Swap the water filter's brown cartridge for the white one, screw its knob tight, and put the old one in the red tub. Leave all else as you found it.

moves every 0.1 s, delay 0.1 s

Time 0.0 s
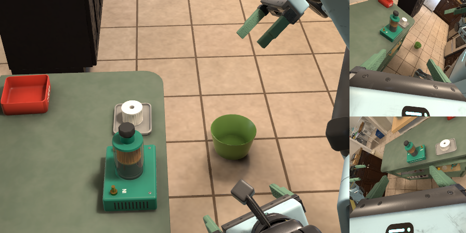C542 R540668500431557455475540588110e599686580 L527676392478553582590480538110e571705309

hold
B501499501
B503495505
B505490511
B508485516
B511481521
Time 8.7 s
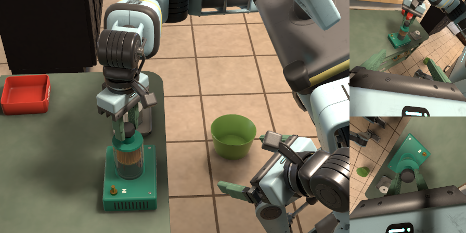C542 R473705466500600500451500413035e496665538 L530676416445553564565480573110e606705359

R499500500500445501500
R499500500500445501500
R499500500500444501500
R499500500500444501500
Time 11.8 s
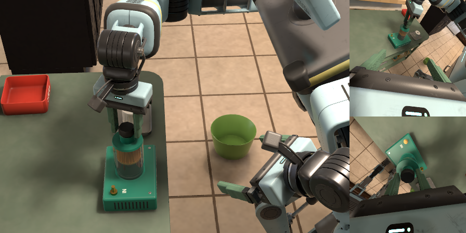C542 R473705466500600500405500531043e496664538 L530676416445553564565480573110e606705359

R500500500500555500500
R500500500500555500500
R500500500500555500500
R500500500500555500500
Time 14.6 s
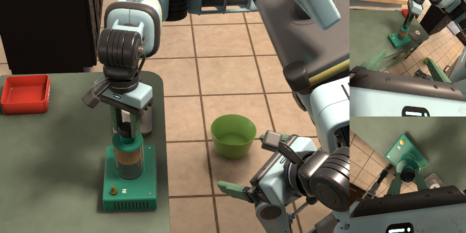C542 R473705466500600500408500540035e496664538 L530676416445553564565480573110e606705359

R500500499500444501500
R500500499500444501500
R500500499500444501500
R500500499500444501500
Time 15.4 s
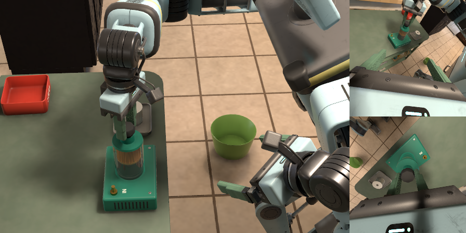C542 R473705466499600500469500405035e496665538 L530676416445553564565480573110e606705359

R500500499500445500500
R500500499500445500500
R500500500500444500500
R500500500500445500500
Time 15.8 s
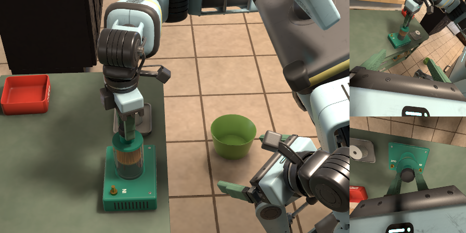C542 R473704466500600500550500413035e496665538 L530676416445553564565480573110e606705359

R500500500500449501500
R500500500500467501500
hold
hold
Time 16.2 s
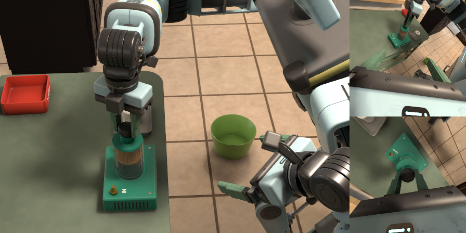C542 R473704466500600499589500455035e496665538 L530676416445553564565480573110e606705359

hold
R500500500501521500510
R500500500501542500509
R500500500500551500500
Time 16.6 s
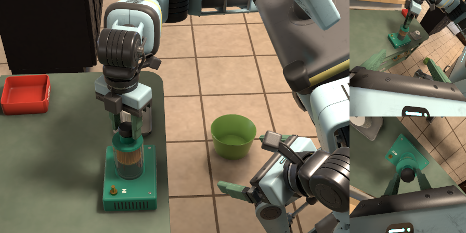C542 R473704466500600500579500438044e496665538 L530676416445553564565480573110e606705359

R500500500500554500500
R500500500500555500500
R500500500500555500500
R500500500499555500500
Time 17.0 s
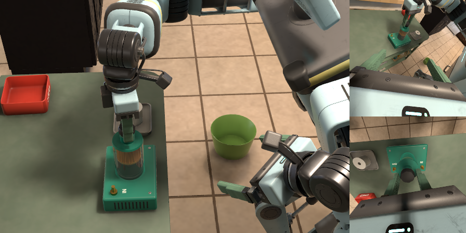C542 R473704466500600500510500400044e496665538 L530676416445553564565480573110e606705359

R500500500499555500500
R500500500500555500500
R500500500500555500500
R500500500500555500500
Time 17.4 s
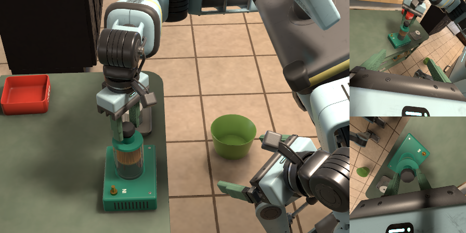C542 R473704466499600500433500426044e496664538 L530676416445553564565480573110e606705359

R500500500500556500500
R500500500499556500500
R500500500499555500500
R500500500500555500500
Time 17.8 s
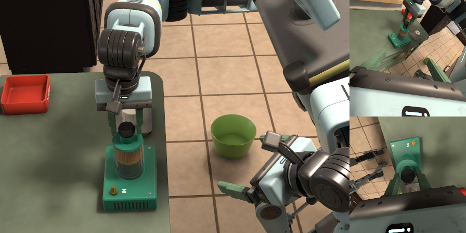C542 R473704466499600500401499490044e496664538 L530676416445553564565480573110e606705359

R500500500500555500500
R500500500500556500500
R500500500499555500500
R500500500499555500500
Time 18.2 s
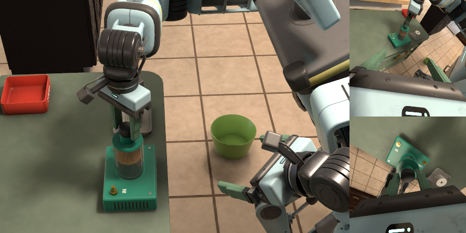C542 R473704466499600500433500574044e496664538 L530676416445553564565480573110e606705359

R500500500500555500500
R500500500500555500500
R500500500500555500500
R500500500499555500500
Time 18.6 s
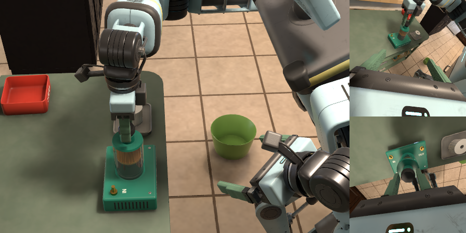C542 R473705466499600500510500600044e496663538 L530676416445553564565480573110e606705359

R500500500499555500500
R500500500500555499500
R500500500500555499500
R500500500500555500500
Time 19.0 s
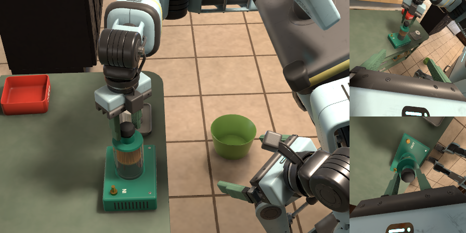C542 R473705466499600500574501568044e496663538 L530676416445553564565480573110e606705359

R500500500500551500486
R500500500500531500500
R500500500500507500500
R500500500500481500500
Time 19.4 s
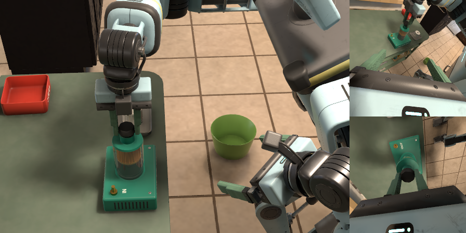C542 R473704466499600500600501506035e496662538 L530676416445553564565480573110e606705359

R500500500500462500500
R500500500500451500493
R499500500500446500500
R499500500500445500504
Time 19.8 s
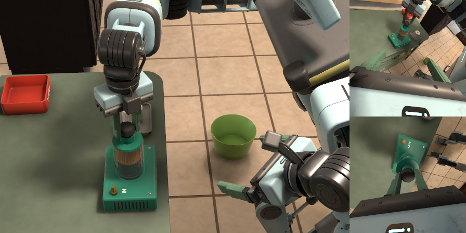C542 R473704466499600500586501552035e496663538 L530676416445553564565480573110e606705359

R499500500500445500500
R499500500500445500500
R499500500500445501500
R499500500500444501500
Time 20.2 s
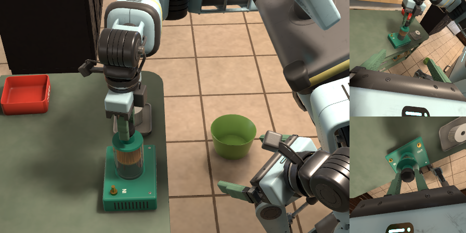C542 R473704466500600500509500600035e496663538 L530676416445553564565480573110e606705359

R499500499500445501500
R499500499500445501500
R499500499500444501500
R499500499500444501500
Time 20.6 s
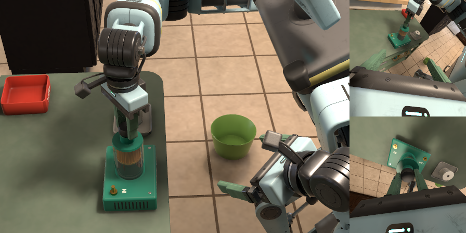C542 R473704466500600500432500574035e496664539 L530676416445553564565480573110e606705359

R499500499500445501500
R499500499500445501500
R499500499500445501500
R500500499500445501500
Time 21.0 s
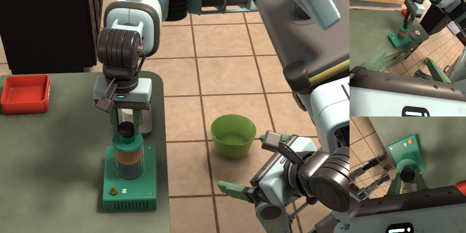C542 R473704466500600500400500500035e496664538 L530676416445553564565480573110e606705359

R500500499500444501500
R500500499500444501500
R500500499500444501500
R500500499500445501500
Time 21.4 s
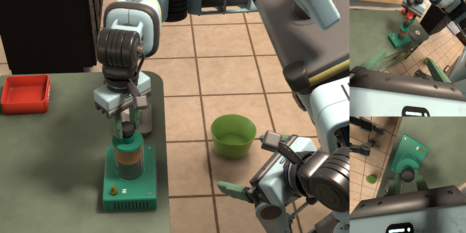C542 R473704466500600500433500425035e496664538 L530676416445553564565480573110e606705359

R500500499500445501500
R500500499500445501500
R500500499500445500500
R500500499500444500500
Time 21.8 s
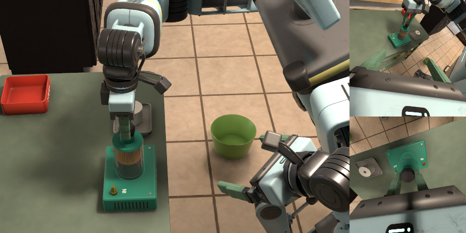C542 R473704466499600500510500401035e496664538 L530676416445553564565480573110e606705359

R500500500500444500500
R500500500500445500500
R500500500500449500500
R500500500500468500500
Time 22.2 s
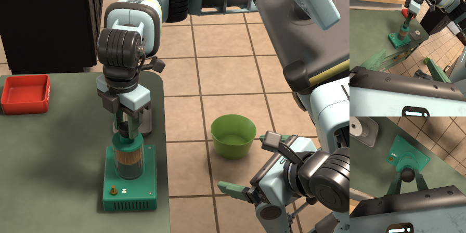C542 R473704466499600500580500440035e496665538 L530676416445553564565480573110e606705359

R500500500500488500500
hold
hold
R500500500500521500510
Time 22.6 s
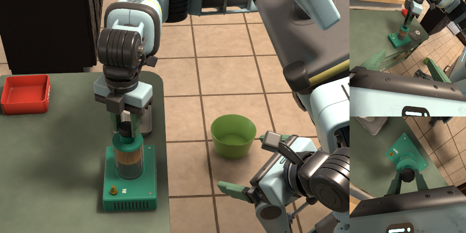C542 R473704466499600500590500457035e496665538 L530676416445553564565480573110e606705359

R500500500500542500509
R500500500500552500500
R500500500500554500500
R500500500499555500500
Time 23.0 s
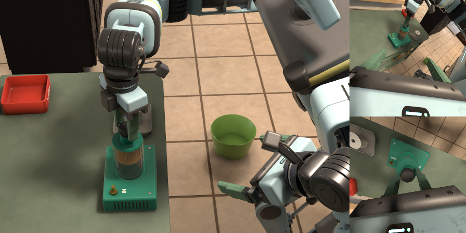C542 R473704466499600500558501418044e496665538 L530676416445553564565480573110e606705359

R500500500499555500500
R500500500500555500500
R500500500500555500500
R500500500499555500500
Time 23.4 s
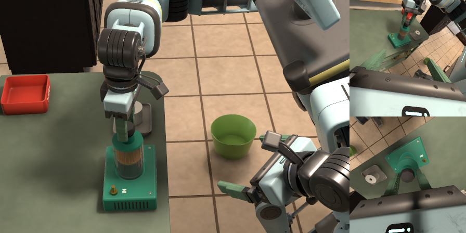C542 R473704466499600500468500405044e496664538 L530676416445553564565480573110e606705359

R500500500499555500500
R500500500500555499500
R500500500500555499500
R500500500500556500500
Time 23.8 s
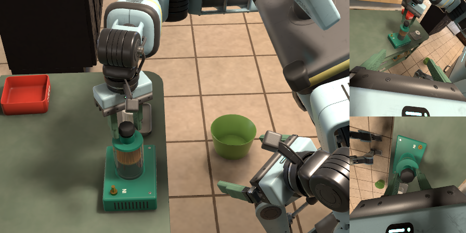C542 R473704466500600500409500460044e496664538 L530676416445553564565480573110e606705359

R500500500500555501500
R500500500499555500500
R500500500499555500500
R500500500500555500500
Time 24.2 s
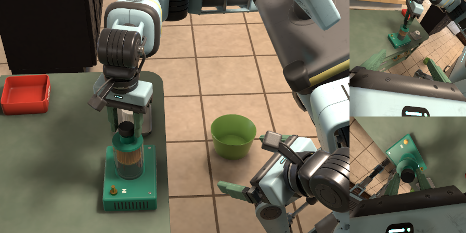C542 R473704466500600500408500540044e496664538 L530676416445553564565480573110e606705359

R500500500500556500500
R500500500500555500500
R500500500500555500500
R500500500500556500500
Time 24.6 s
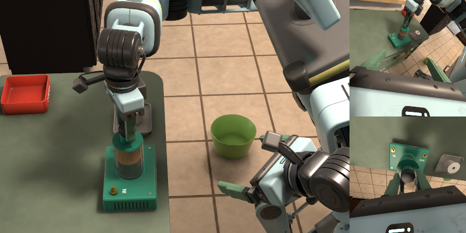C542 R473704466499600500459500591044e496663538 L530676416445553564565480573110e606705359

R500500500499555500500
R500500500499555500500
R500500500500556500500
R500499500500555499500
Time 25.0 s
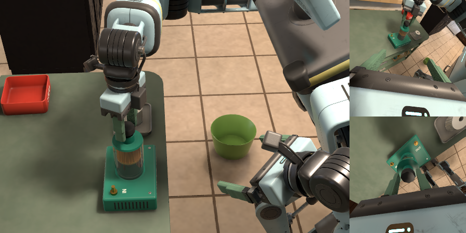C542 R473704466499600500549501587044e496663539 L530676416445553564565480573110e606705359

R500499500500555499500
R500500500500555500500
R500501500500552500486
R500500500500532500500
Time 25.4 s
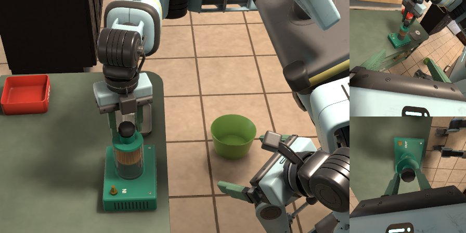C542 R473704466499600500597501522044e496662538 L530676416445553564565480573110e606705359

R500500500500506500500
R500500500500480500500
R500500500500461500500
R500500500500451500492
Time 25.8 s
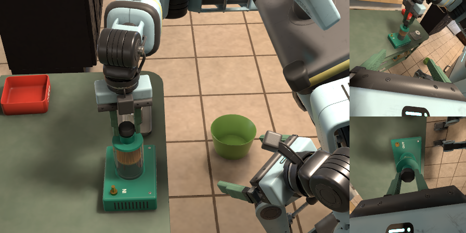C542 R473704466500600500597500526035e496662538 L530676416445553564565480573110e606705359

R499500500500447500500
R499500500500446501500
R499500500500444501500
R499500500500444500500
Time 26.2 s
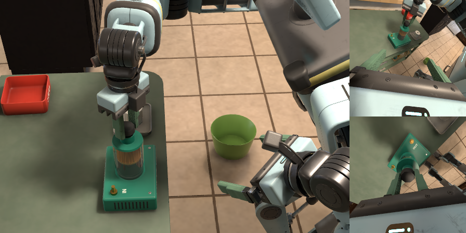C542 R473704466500600500549500587035e496663538 L530676416445553564565480573110e606705359

R499500500500445500500
R499500500500445501500
R499500499500444501500
R499500499500445501500
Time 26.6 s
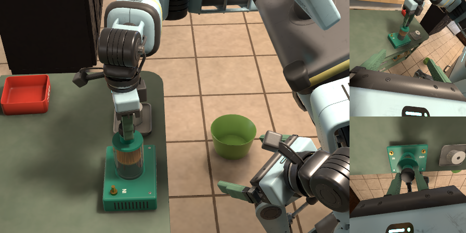C542 R473704466500600500468500595035e496663538 L530676416445553564565480573110e606705359

R499500499500445501500
R499500499500444501500
R499500499500445501500
R499500499500445501500
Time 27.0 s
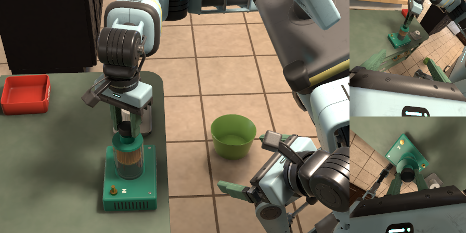C542 R473704466500600500408500540035e496664538 L530676416445553564565480573110e606705359

R499500499500444501500
R500500499500445501500
R500500499500445501500
R500500499500444501500
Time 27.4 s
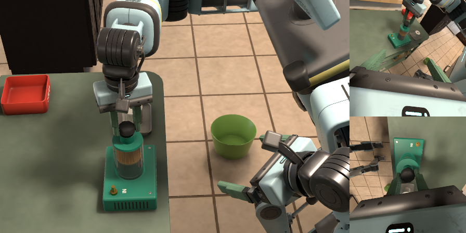C542 R473704466500600500408500460035e496664538 L530676416445553564565480573110e606705359

R500500499500444501500
R500500499500445501500
R500500499500445500500
R500500499500445500500
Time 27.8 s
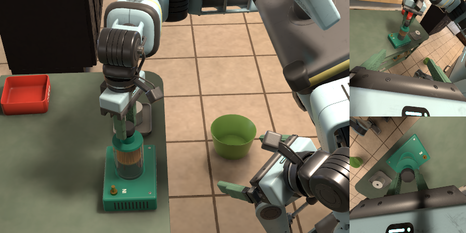C542 R473704466499600500469500405035e496664538 L530676416445553564565480573110e606705359

R500499499500444500500
R500499499500444500500
R500499500500445500500
R500499500500445500500
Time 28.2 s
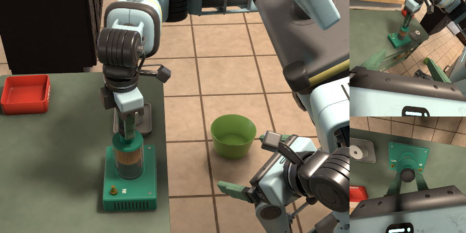C542 R473704466500600500550500413035e496665538 L530676416445553564565480573110e606705359

R500499500500449500500
R500499500500468500500
R500500500500488500500
hold
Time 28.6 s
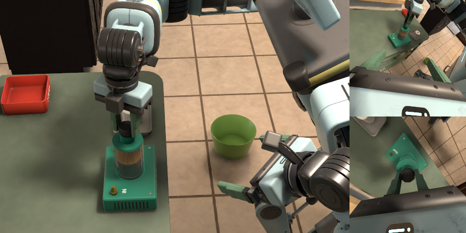C542 R473704466500600500589500455035e496665538 L530676416445553564565480573110e606705359

hold
R500500500500521500510
R500500500500543500508
R500500500500552500500
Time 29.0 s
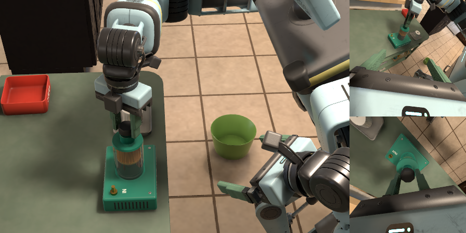C542 R473704466500600500579500438045e496665538 L530676416445553564565480573110e606705359

R500500500500554500500
R500500500500555500500
R500500500499555500500
R500500500499555500500
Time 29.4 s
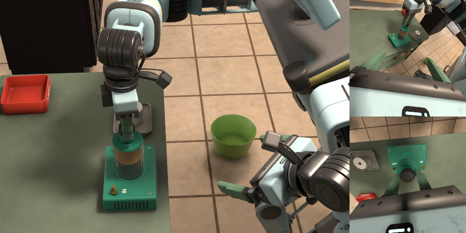C542 R473704466499600500519500402043e496664538 L530676416445553564565480573110e606705359

R500500500500555500500
R500500500500555500500
R500500500499555500500
R500500500499555500500
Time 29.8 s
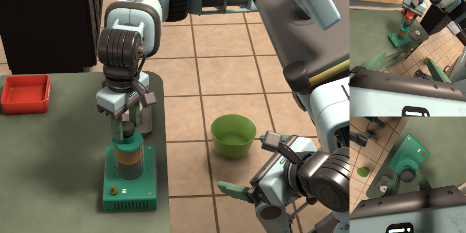C542 R473704466499600500433499426043e496664538 L530676416445553564565480573110e606705359

R500500500500556499500
R500500500500556499500
R500500500500556500500
R500500500500555500500
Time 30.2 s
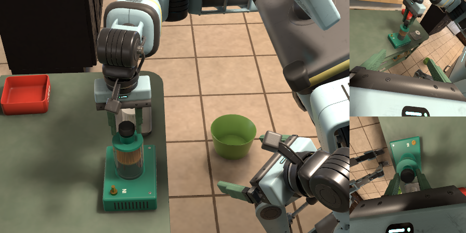C542 R473704466500600500400500501043e496664538 L530676416445553564565480573110e606705359

R500499500500555500500
R500500500500556500500
R500500500500556500500
R500500500500555500500
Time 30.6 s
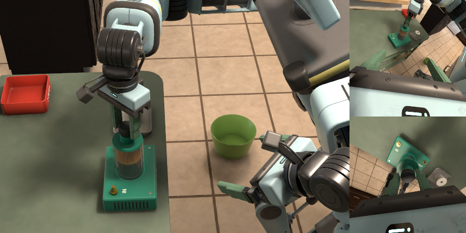C542 R473704466500600500433500574043e496663538 L530676416445553564565480573110e606705359

R500500500500555501500
R500500500500555500500
R500500500499556500500
R500500500499555500500
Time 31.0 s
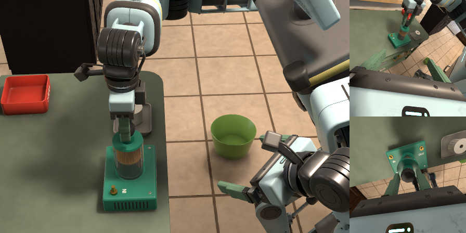C542 R473704466500600500510500599043e496663538 L530676416445553564565480573110e606705359

R500500500500555500500
R500500500500556500500
R501500500500555500500
R500500500500555499500
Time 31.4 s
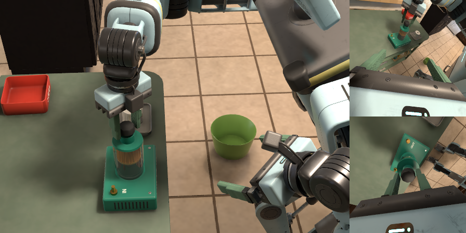C542 R473704466499600500581501559043e496662538 L530676416445553564565480573110e606705359

R500500500499551499486
R500500500500532500500
R500500501500506500500
R500500500500478500500
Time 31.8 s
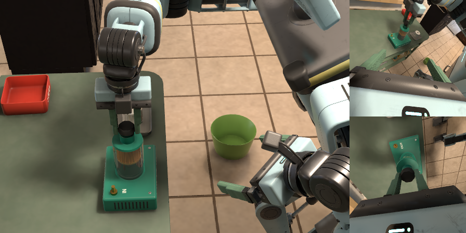C542 R473704466499600500600501505035e496662538 L530676416445553564565480573110e606705359

R500500500500457500500
R500500500500448500492
R499500500501446501500
R499500500501444501500
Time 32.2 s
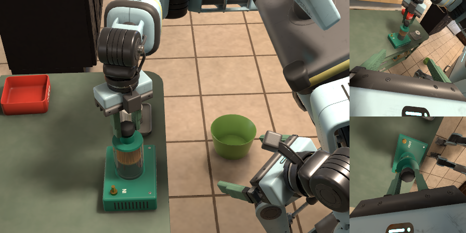C542 R473704466500600500577500563035e496662538 L530676416445553564565480573110e606705359

R499500500500445500500
R499500500500445500500
R499500500500444501500
R499500500500445501500
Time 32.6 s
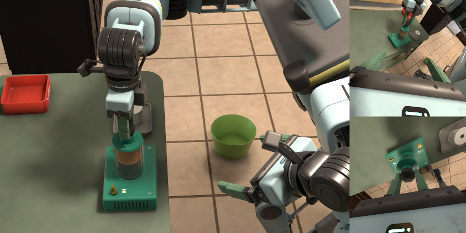C542 R473704466500600500505500600035e496663538 L530676416445553564565480573110e606705359

R499500499500445501500
R499500499500445501500
R499500499500445501500
R499500499500445501500
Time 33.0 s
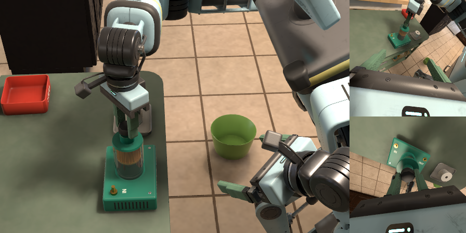C542 R473704466500600500430500571035e496663538 L530676416445553564565480573110e606705359

R499500499500444501500
R499500499500445501500
R499500499500444501500
R500500498500444501500
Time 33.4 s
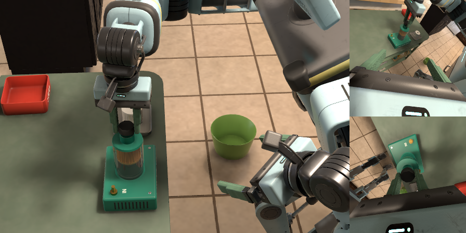C542 R473704466500600500400500496035e496664538 L530676416445553564565480573110e606705359

R500500498500444501500
R500500498500445501500
R500500499500444501500
R500500499499444501500
